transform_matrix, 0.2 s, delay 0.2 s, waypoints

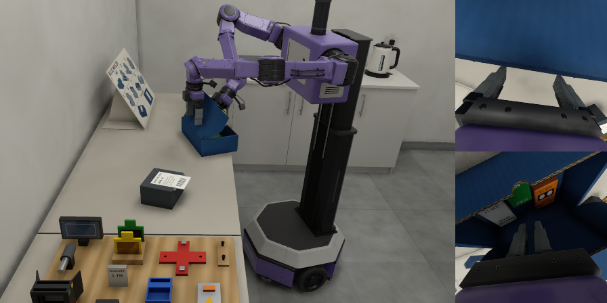R 490 -33 98, 65 30 -70, -10 95 31, 18. L 566 0 128, 1 0 -100, -12 99 0, 94. Base. Camera 920 1481 793, -29 -83 -47, -95 30 6
right matrix: -0.756 -0.102 0.647 0.490 0.128 0.946 0.298 -0.033 -0.642 0.308 -0.702 0.098; gripper: 0.018
left matrix: -0.993 -0.118 0.006 0.566 -0.118 0.993 0.001 0.000 -0.006 0.000 -1.000 0.128; gripper: 0.094
base: 0.000 0.000 0.000

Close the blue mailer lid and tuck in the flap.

right matrix: -0.759 -0.098 0.643 0.488 0.126 0.948 0.293 -0.033 -0.639 0.303 -0.707 0.098
left matrix: -0.993 -0.119 0.001 0.562 -0.119 0.993 0.002 -0.001 -0.001 0.002 -1.000 0.122
base: 0.000 0.000 -0.001
